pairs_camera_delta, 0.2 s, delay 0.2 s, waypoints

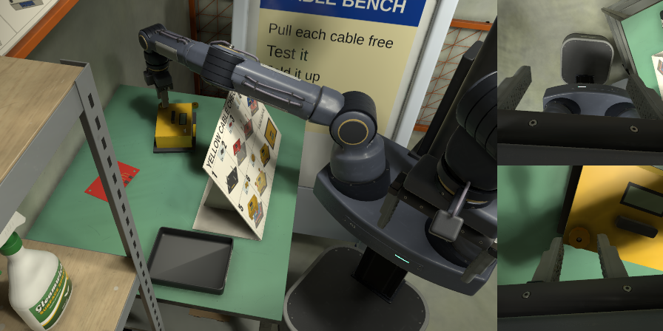R -278 -215 1376, -4 67 74, 45 68 -58, 38. L 234 104 561, -4 67 74, -75 -51 42, 110. Base. Camera 987, 4 -67 -74

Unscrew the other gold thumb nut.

R: position x=-1 y=+13 z=+15 | L: position x=+0 y=+0 z=+0 rotation rx=+0.0 ry=-0.1 rz=+0.1 | base forward=+0 left=-1 turn_left=+0.0
